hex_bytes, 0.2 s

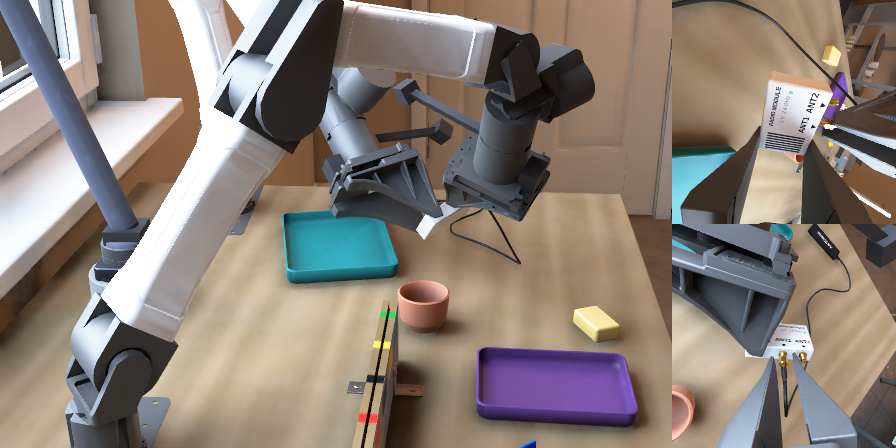R 131 425 1068, -2 84 55, 56 -44 70, 18. L 101 462 1083, 40 65 -64, 22 -75 -62, 44. Camera 538, -1 40 92, 100 3 0

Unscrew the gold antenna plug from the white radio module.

7EE7F681794B7F4CDDC278008008008008008008BB
